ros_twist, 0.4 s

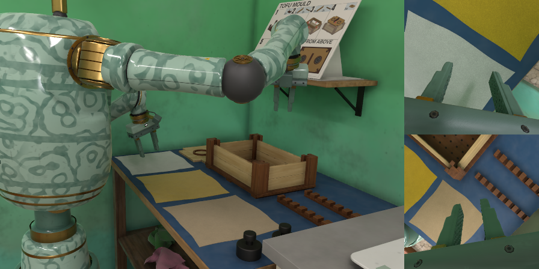R 524 -378 1134, 24 20 -95, 64 -77 0, 26. L 409 130 907, 27 -1 -96, -96 1 -27, 54. Base. Camera -351 -1050 1307, 63 74 -23, 76 -65 2

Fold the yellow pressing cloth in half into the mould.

right_twist: {linear: {x: 0.000, y: 0.000, z: 0.000}, angular: {x: 0.00, y: 0.00, z: 0.00}}
right_gripper: {position: 0.026}
left_twist: {linear: {x: 0.000, y: 0.000, z: 0.000}, angular: {x: 0.00, y: 0.00, z: 0.00}}
left_gripper: {position: 0.054}
cmd_vel: {linear: {x: 0.040, y: 0.041}, angular: {z: -0.435}}
